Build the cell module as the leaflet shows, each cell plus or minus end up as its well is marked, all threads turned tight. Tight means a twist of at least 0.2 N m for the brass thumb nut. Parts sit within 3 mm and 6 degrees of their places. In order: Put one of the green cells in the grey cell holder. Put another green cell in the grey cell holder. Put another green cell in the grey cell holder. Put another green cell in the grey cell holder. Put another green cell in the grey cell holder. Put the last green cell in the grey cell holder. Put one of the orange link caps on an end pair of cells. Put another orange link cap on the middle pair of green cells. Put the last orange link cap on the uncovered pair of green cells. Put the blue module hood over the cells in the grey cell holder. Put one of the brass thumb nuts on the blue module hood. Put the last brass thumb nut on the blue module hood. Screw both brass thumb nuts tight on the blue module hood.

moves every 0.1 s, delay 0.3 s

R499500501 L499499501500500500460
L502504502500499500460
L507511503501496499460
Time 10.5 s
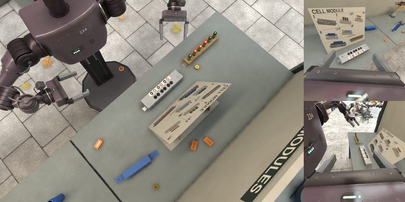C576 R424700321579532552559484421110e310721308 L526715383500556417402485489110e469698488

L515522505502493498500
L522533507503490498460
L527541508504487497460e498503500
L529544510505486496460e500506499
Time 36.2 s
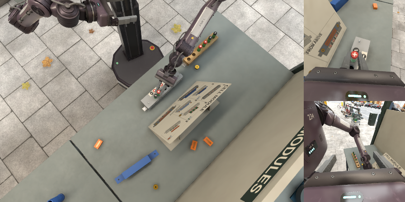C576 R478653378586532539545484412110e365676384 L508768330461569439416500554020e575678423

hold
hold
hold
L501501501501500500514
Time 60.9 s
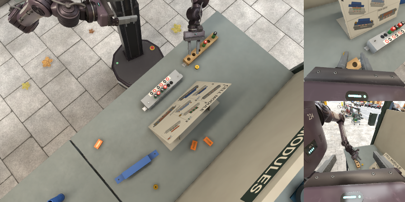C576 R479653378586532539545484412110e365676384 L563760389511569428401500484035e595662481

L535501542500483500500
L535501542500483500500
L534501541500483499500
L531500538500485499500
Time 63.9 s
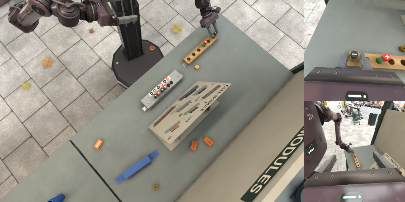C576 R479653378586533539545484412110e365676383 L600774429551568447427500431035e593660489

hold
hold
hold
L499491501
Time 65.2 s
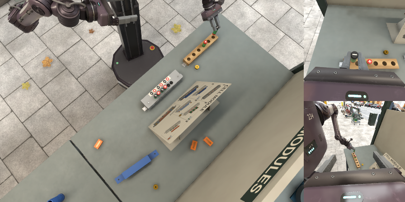C576 R479653378586532539545484412110e365676383 L595753423545568443421500438020e592644499

L461494458500519500500
L461494460500519500500
L461495460500519500500
L461497459500519500500
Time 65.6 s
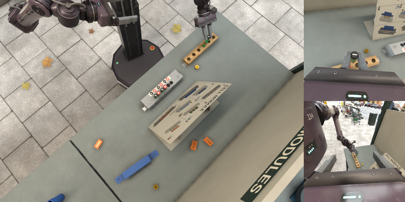C576 R479653378586533539545484412110e365676383 L579750404528568432407500462020e593648495

L462500460500518500500e505518470
L461503460500518501500
L462505460500519500500
L462506462500519500500
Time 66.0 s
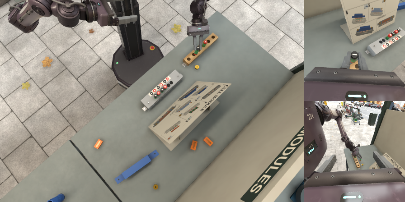C576 R479653378586533538545484412110e365676383 L562748385507568427400501491020e595655487

L461507462500518500500
L462507462500518500500
L462507462499518500500e491513453
L463507464500518501500e488511453
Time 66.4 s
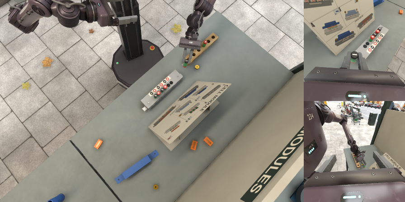C576 R479653378586533538545484412110e365676383 L545751367486568428402500519020e596664471

L469509470500515500500e486511460
L476511477500512500500
L486510487500507500500
L494509495500503500500
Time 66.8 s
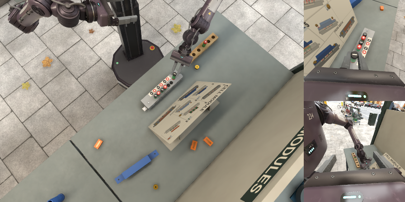C576 R479653378586532539545484412110e365676384 L529755349466568435411500546020e592670451

L498509501
L501508502
L501504501499500500500
L500501501
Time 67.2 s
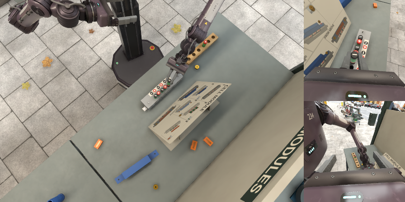C576 R478653378586532539545484412110e365676384 L523760344461568439416500554020e588674441

hold
hold
hold
hold
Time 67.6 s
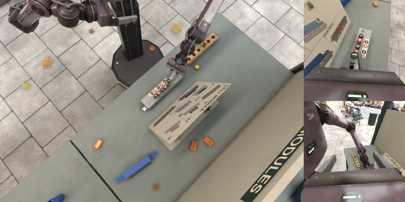C576 R479653378586532539545484412110e365676384 L523762344461568438416500554020e587675441

L501499502
L502499502
hold
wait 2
L500500501
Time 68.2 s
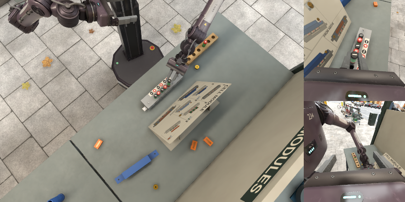C576 R479653378586532539545484412110e365676384 L523762344461568438416500554020e587675441

L500502501
L500506502
L500510502
L500515501
L501519501
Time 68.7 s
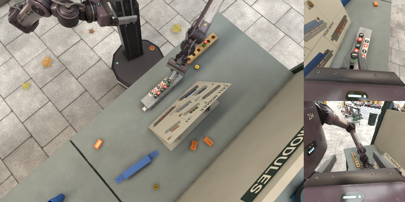C576 R479653378586532539545484412110e365676384 L523763344460568438416500554020e587675441

L500517501
L500513501
L500507501
hold
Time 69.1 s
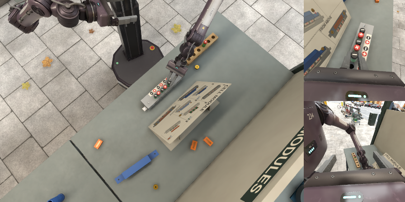C576 R479653378586532539545484412110e365676384 L523771344460568438416500554020e584679440

hold
hold
L501500502501500500515
hold
hold
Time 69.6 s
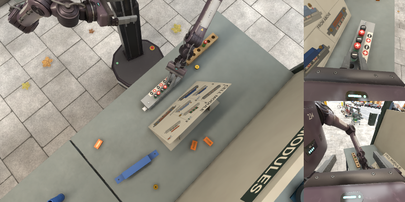C576 R479653378586532539545484412110e365676384 L523773344460568438416500554020e583681439

hold
hold
hold
L500498501
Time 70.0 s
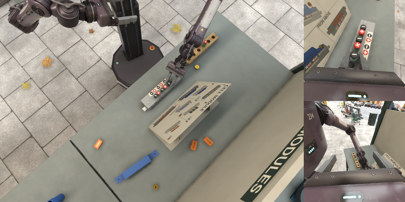C576 R479653378586532539545484412110e365676384 L523773344460568439416500554032e583680439

L500492502
L502483503
L506474507500498500500
L510469513499496500500
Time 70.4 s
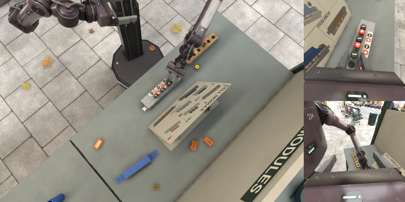C576 R479653378586532539545484412110e365676384 L523773344460568439416500554035e583680439

L518475524500492500500
L526485532500488500500
L532494538500484500500
L535500542500482500500
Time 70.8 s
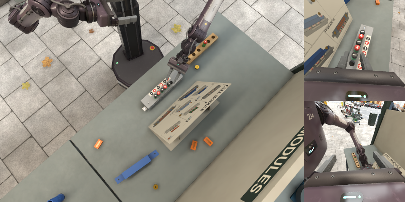C576 R479653378586532539545484412110e365676384 L526763347462568437414500551035e588675445

L535501543500482500500
L535501543500482500500
L536502543500482500500
L536502543500481500500
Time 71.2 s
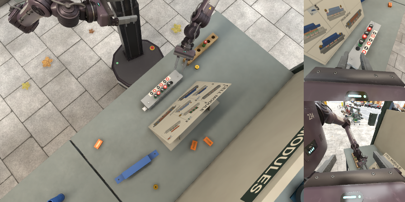C576 R479653378586532539545484412110e365676384 L539759363478568431405500530035e594670463

L535501543500481500500
L535501544500482500500
L536501544500482500500
L535501543500482500500
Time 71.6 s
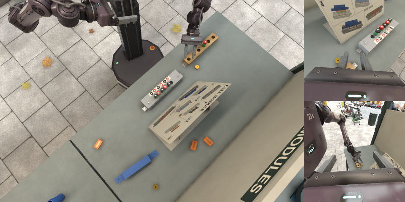C576 R479653378586532539545484412110e365676384 L555760383498569427400500502035e595664479

L534502542500483499500
L530501538500484499500
L522501529500488500500
L514500519500492500500
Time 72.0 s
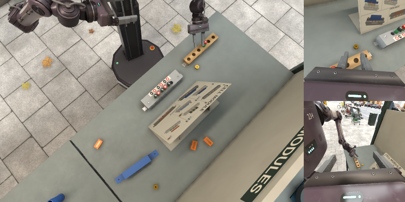C576 R479653378586533539545484412110e365676384 L571761402518569430403499474035e594657490

L507500509
L502500503
hold
hold
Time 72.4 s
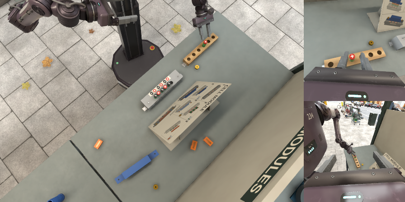C576 R479653378586533539545484412110e365676384 L582761415531569435410500457035e593653494

hold
hold
L498499500
hold
L498500500
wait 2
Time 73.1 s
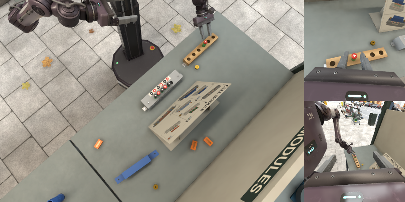C576 R479653378586533539545484412110e365676384 L582761416532569435410500456035e593653494

L501513498
L503526495499499500500e502522482
L502526494e501522482
L502520495
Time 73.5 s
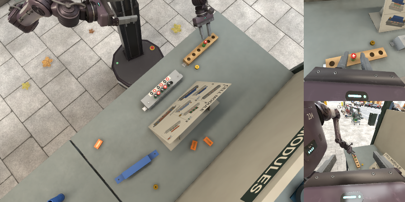C576 R479653378586533539545484412110e365676384 L582761416532569435410500456035e593653493

L500514499
L500506499
hold
hold
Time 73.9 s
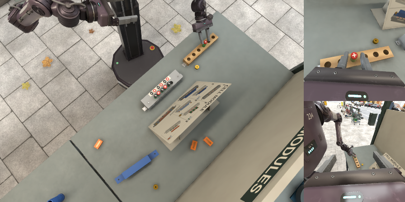C576 R479653378586533539545484412110e365675384 L583772413532569435411500455035e593662487

L499499501501500500466
hold
hold
L499500501
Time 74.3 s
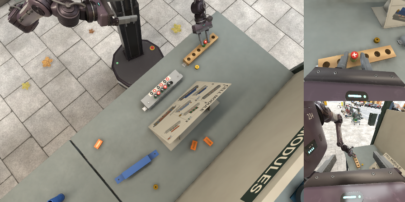C576 R479653378586533539545484412110e365676384 L583774413532569435411500455035e593664486

hold
hold
hold
hold
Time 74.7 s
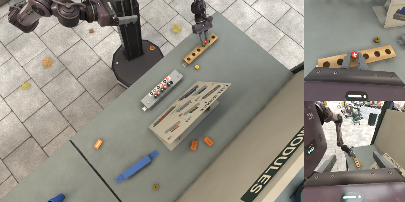C576 R479653378586533539545484412110e365676384 L583774413532569435411500455020e593663486

L500493501
L499485501
L498473499499501500500
L496464496499502499500
L489466487500506499500
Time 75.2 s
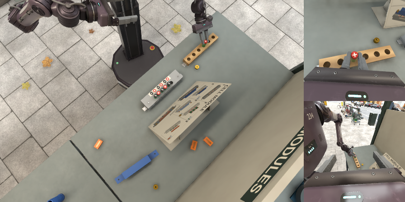C576 R479653378586533539545484412110e365676384 L583772413532569435411500455020e593662487

L481475478500510500500
L474486469500513500500
L468495463500516500500
L465498460499518501500
